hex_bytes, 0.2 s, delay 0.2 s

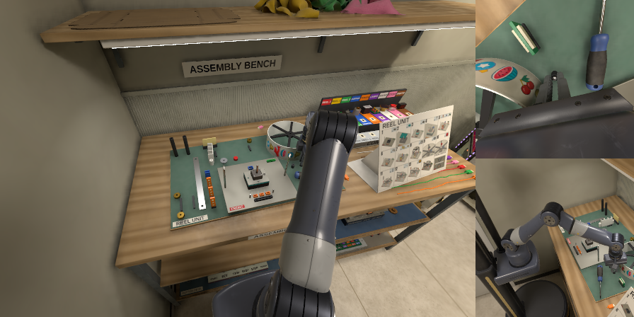R 305 645 644, 0 100 0, -1 0 -100, 13. Base. Camera 688, 0 70 72, 100 0 0

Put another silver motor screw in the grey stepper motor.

800800800800800800FFF800800800
